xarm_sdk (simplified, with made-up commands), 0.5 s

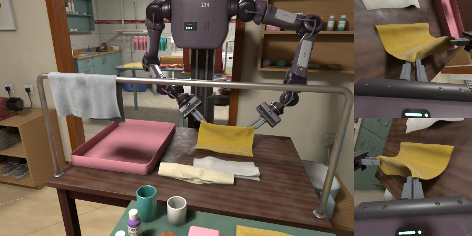R 315 71 92, 29 73 -62, 44 -67 -60, 2. L 314 288 83, 29 -73 -62, -43 -67 60, 9. Base. Camera 1380 200 510, -91 -22 -35, -24 97 0
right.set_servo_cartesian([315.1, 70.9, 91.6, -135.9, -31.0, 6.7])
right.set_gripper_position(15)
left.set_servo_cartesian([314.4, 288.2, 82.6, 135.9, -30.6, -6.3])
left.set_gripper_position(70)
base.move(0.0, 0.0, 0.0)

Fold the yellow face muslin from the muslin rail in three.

right.set_servo_cartesian([325.2, 70.9, 103.2, -135.4, -31.9, 7.9])
right.set_gripper_position(0)
left.set_servo_cartesian([325.2, 287.8, 93.7, 135.3, -31.7, -7.5])
left.set_gripper_position(39)
